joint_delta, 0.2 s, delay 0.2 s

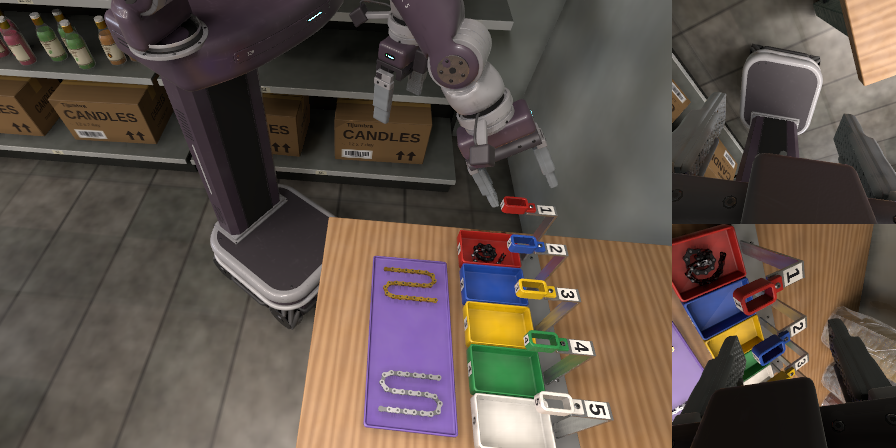R joints -16 37 32 68 0 5 -107, 642 -24 1000, 59 17 -79, 64 50 58, 72. L joints -26 22 22 107 0 29 26, 383 36 994, 0 0 -100, 0 -100 0, 94. Torso joints 778. Camera 683 -502 1450, -37 45 -81, 77 64 0

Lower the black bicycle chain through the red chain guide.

R500418497552503532497522 L500501500499500500500500
